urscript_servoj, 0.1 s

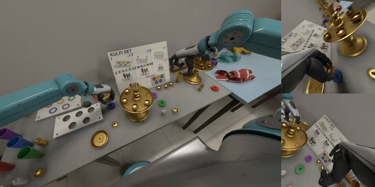R joints 42 96 -21 132 84 -64 32, 406 -350 253, 0 0 -100, 98 20 0, 34, tips 15 13 110, 15 81 111, 6 43 75. L joints 86 27 -91 94 76 -48 6, 508 5 95, 0 0 -100, -45 89 0, 23, tips 15 -27 124, 24 -66 125, 6 -65 126. Torso joints 299. Base. Head -24 50. Camera 142 -32 530, 59 -27 -76, -41 -91 0
servoj([0.7286, 1.6803, -0.3672, 2.3056, 1.4716, -1.1143, 0.5525]) # right
rq_move(164) # right
set_thumb([0.015, 0.013, 0.110]) # right
set_index([0.015, 0.081, 0.111]) # right
set_middle([0.006, 0.043, 0.075]) # right
servoj([1.5003, 0.4665, -1.5802, 1.6390, 1.3223, -0.8424, 0.1029]) # left
rq_move(193) # left
set_thumb([0.015, -0.027, 0.124]) # left
set_index([0.024, -0.066, 0.125]) # left
set_middle([0.006, -0.065, 0.126]) # left
set_torso([0.299])
set_base([0.000, 0.000, 0.0000])
set_head([-0.4263, 0.8657])

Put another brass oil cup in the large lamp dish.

servoj([0.7289, 1.6836, -0.3698, 2.3051, 1.4737, -1.1097, 0.5511]) # right
set_thumb([0.015, 0.012, 0.110]) # right
set_index([0.015, 0.081, 0.112]) # right
set_middle([0.006, 0.044, 0.075]) # right
servoj([1.5452, 0.3421, -1.5278, 1.4309, 1.4726, -0.8982, -0.0770]) # left
rq_move(232) # left
set_thumb([0.016, -0.038, 0.121]) # left
set_index([0.024, -0.063, 0.124]) # left
set_middle([0.006, -0.058, 0.123]) # left
